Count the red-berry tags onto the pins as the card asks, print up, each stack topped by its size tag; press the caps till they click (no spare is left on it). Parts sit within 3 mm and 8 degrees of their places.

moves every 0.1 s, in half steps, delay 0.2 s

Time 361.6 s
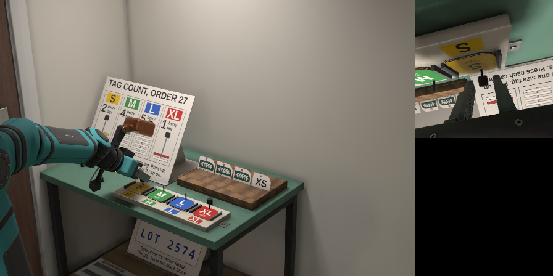C522 R449690650548565559423500563030

R471434508495498505500
R450428523489498508500
R424442549484496514500
R404464572477492517500
R393488589473490520500
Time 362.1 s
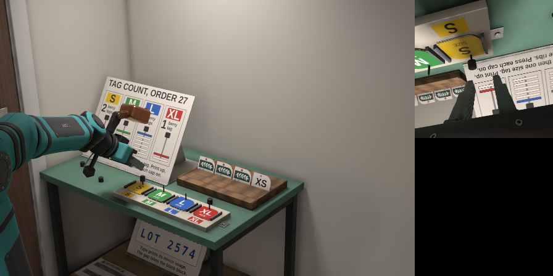C522 R442678653545570556422500562030

R390504596470488522500
R390516598468486523500
R390524598468486523500
R390530598470486522500
R392534597475486520500
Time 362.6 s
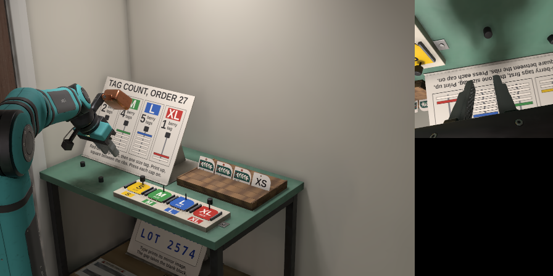C522 R421679673530586542417501556030

R401538590479488517500
R413538580484490512500
R432536562
R450532547
R469526528500498502500
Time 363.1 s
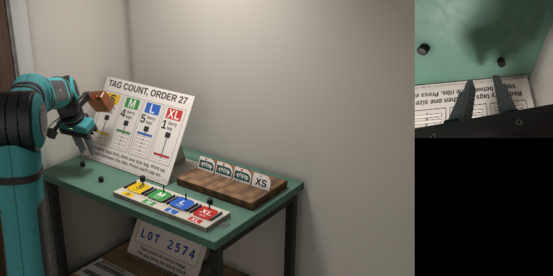C522 R401687691518594531413501549030

R483520516
hold
hold
hold
hold
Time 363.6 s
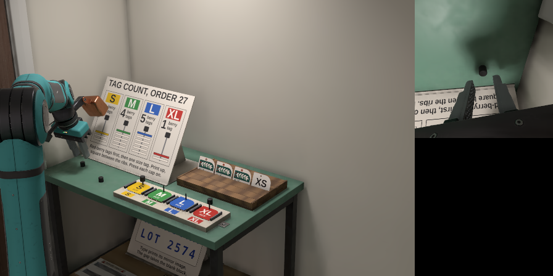C522 R397691695517594530412500548030

R500512498500500502500
R500526500
R500534500
R500532498
R501522496
R501514496500502500500
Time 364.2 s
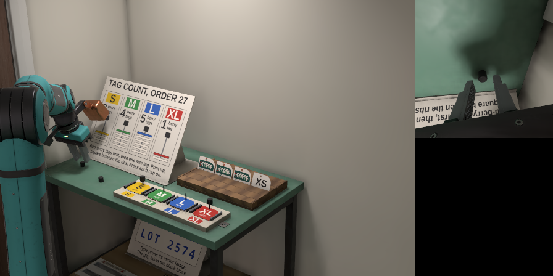C522 R397696695516594530412499548030

hold
R498502498500500500477
hold
hold
R500496498
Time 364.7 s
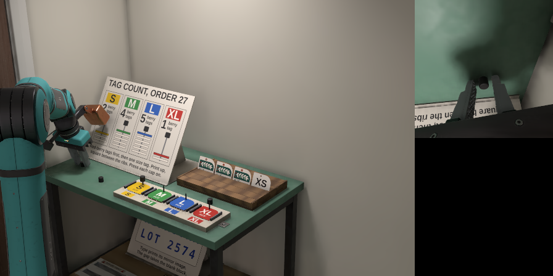C522 R397698695516594530413499549013

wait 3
R500488498
R503476496
R515464484
R533458469500502500500
R559458446500504500500
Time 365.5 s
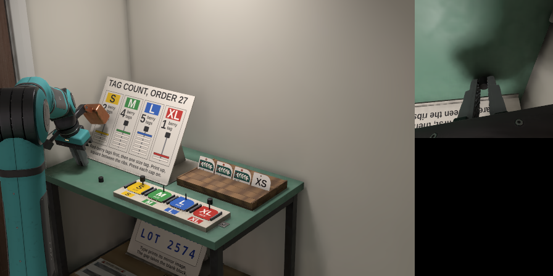C522 R397696695516594530413499549013

R582462428500506500500
R603466411500508500500
R615472398500510498500
R624476392498512498500
R626480388498512498500
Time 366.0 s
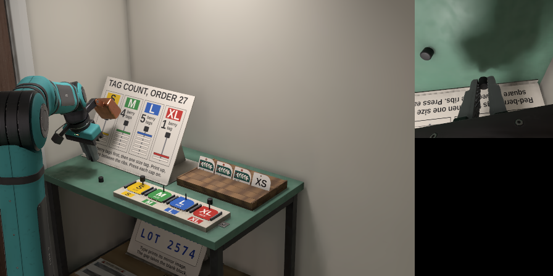C522 R412689683516594530414499552013

R628484388498512498500
R628486388498514498500
R629488386498514498500
R626490388498512498500
R617494395500510498500
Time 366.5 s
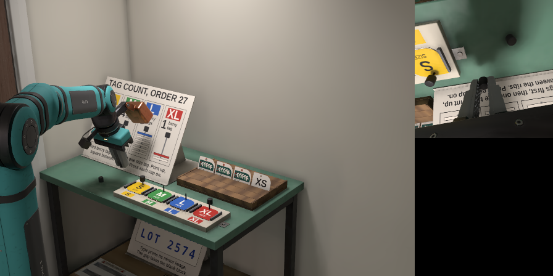C522 R439686660519594528419499559013

R603498407
R585502424
R566506439
R545508458
R526506476
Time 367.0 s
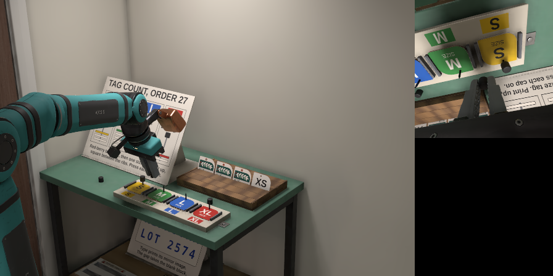C522 R461685641521594527422499563013

R512506488
hold
hold
hold
hold
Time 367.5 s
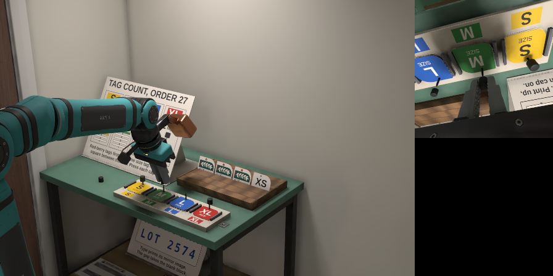C522 R465687637522594526422500563013

R498502498
R498506498500502500500
R498510498
R498512500
R498514500
R498516500
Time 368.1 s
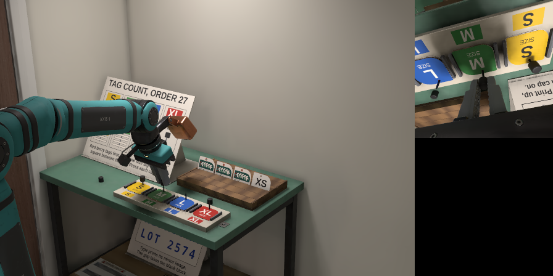C522 R465689637522594526423500564013

R500514498
R500512498
R500510498
R500512500
hold
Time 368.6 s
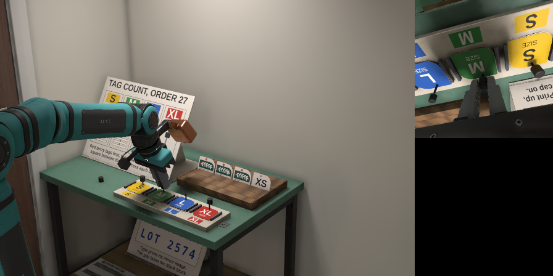C522 R465691637522594527423500564013

hold
R500502500
R500494502
R498492502
hold
hold
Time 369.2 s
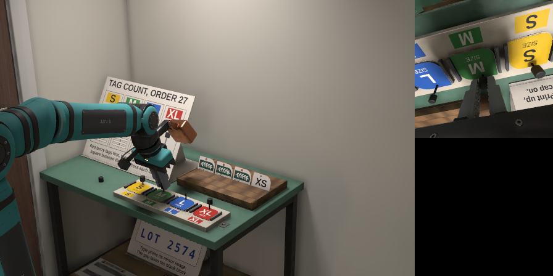C522 R465691637521594526423500564013

hold
R498498498500500500500
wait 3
R498498500500500500516
hold
hold
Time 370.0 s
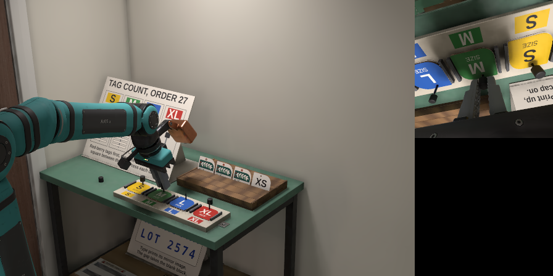C522 R465691637522594525423501564017

hold
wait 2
R498476498502500500500
R494452499
R484424500
R469408505500498502500
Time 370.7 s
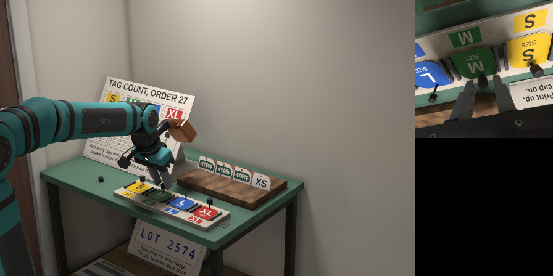C522 R465688637522594526423500564029

R441406517495498503500
R414416533
R393444552493500505500
R381472565491500507500
R378502572490500511500
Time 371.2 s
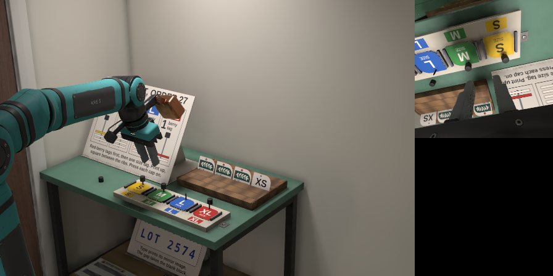C522 R452671642520595524423500563029

R377524574490498511500
R380540573490498511500
R386556571491498509500
R401566564493500509500
R421572553495500507500
